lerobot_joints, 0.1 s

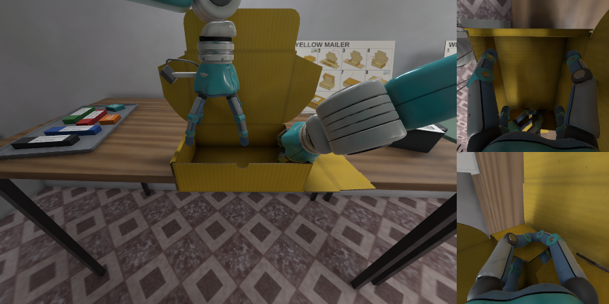R joints 72 41 -97 113 -163 74 151, 503 -135 811, 74 4 -68, -52 68 -52, 1, tips 0 -6 122, 6 0 123, 0 9 122, -8 0 122. L joints 87 25 -81 80 -91 82 119, 477 34 879, -1 1 -100, 68 73 0, 126, tips 0 71 123, 73 0 122, 0 -73 123, -73 0 123. Torso joints 418. Base. Head 2 34. Camera 165 3 1029, 83 3 -56, 3 -100 0
{"right_j1.pos": 72.3, "right_j2.pos": 41.3, "right_j3.pos": -96.6, "right_j4.pos": 112.7, "right_j5.pos": -162.8, "right_j6.pos": 73.6, "right_j7.pos": 151.4, "right_grip.pos": 1, "right_thumb_x.pos": 0.0, "right_thumb_y.pos": -6.1, "right_thumb_z.pos": 122.0, "right_index_x.pos": 6.1, "right_index_y.pos": 0.0, "right_index_z.pos": 122.5, "right_middle_x.pos": 0.0, "right_middle_y.pos": 8.8, "right_middle_z.pos": 122.1, "right_ring_x.pos": -7.8, "right_ring_y.pos": 0.0, "right_ring_z.pos": 122.3, "left_j1.pos": 87.0, "left_j2.pos": 25.1, "left_j3.pos": -80.6, "left_j4.pos": 79.7, "left_j5.pos": -90.5, "left_j6.pos": 81.8, "left_j7.pos": 118.5, "left_grip.pos": 100, "left_thumb_x.pos": 0.0, "left_thumb_y.pos": 71.3, "left_thumb_z.pos": 123.4, "left_index_x.pos": 73.3, "left_index_y.pos": 0.0, "left_index_z.pos": 122.5, "left_middle_x.pos": 0.0, "left_middle_y.pos": -72.9, "left_middle_z.pos": 123.0, "left_ring_x.pos": -73.0, "left_ring_y.pos": 0.0, "left_ring_z.pos": 123.3, "t1.pos": 418.4, "forward.pos": 0.0, "left.pos": 0.0, "turn_left.pos": 0.0, "pan.pos": 1.9, "tilt.pos": 34.1}

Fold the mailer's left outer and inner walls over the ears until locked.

{"right_j1.pos": 71.9, "right_j2.pos": 40.8, "right_j3.pos": -97.0, "right_j4.pos": 112.1, "right_j5.pos": -163.6, "right_j6.pos": 73.8, "right_j7.pos": 151.6, "right_grip.pos": 0, "right_thumb_x.pos": 4.0, "right_thumb_y.pos": 16.9, "right_thumb_z.pos": 104.0, "right_index_x.pos": -33.9, "right_index_y.pos": -2.0, "right_index_z.pos": 69.5, "right_middle_x.pos": 8.0, "right_middle_y.pos": -26.2, "right_middle_z.pos": 85.1, "right_ring_x.pos": 16.3, "right_ring_y.pos": -4.0, "right_ring_z.pos": 105.4, "left_j1.pos": 84.5, "left_j2.pos": 21.6, "left_j3.pos": -82.5, "left_j4.pos": 75.9, "left_j5.pos": -92.9, "left_j6.pos": 79.0, "left_j7.pos": 117.8, "left_grip.pos": 100, "left_thumb_x.pos": 0.0, "left_thumb_y.pos": 72.6, "left_thumb_z.pos": 123.3, "left_index_x.pos": 73.0, "left_index_y.pos": 0.0, "left_index_z.pos": 123.4, "left_middle_x.pos": 0.0, "left_middle_y.pos": -72.8, "left_middle_z.pos": 123.1, "left_ring_x.pos": -72.9, "left_ring_y.pos": 0.0, "left_ring_z.pos": 123.4, "t1.pos": 418.2, "forward.pos": -0.1, "left.pos": 0.0, "turn_left.pos": 0.0, "pan.pos": 1.9, "tilt.pos": 34.0}
